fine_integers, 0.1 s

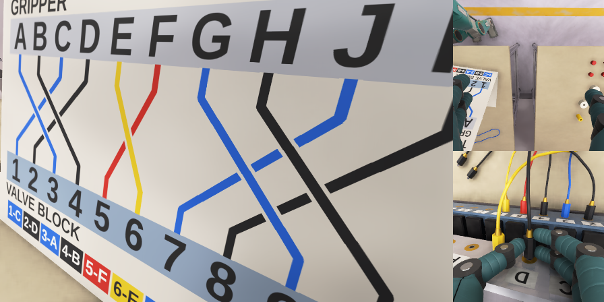R 476 -449 174, -6 -25 -97, 16 95 -26, 8, tips 0 -12 144, 12 14 146, -12 13 146. L 264 450 371, -1 1 -100, 30 95 1, 126, tips 0 75 145, 12 -74 147, -12 -74 147. Base. Head 0 36. Camera 194 0 201, 81 0 -58, 0 -100 0
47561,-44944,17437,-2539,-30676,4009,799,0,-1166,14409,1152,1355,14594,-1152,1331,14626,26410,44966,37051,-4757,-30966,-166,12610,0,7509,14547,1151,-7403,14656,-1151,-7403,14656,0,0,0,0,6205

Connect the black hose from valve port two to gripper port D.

48671,-45346,17537,-2567,-30779,4043,0,0,275,13706,1152,-70,13992,-1152,92,14174,26610,44923,36985,-4754,-30941,-164,12610,0,7514,14545,1151,-7405,14655,-1151,-7405,14655,18,-6,4,7,6203
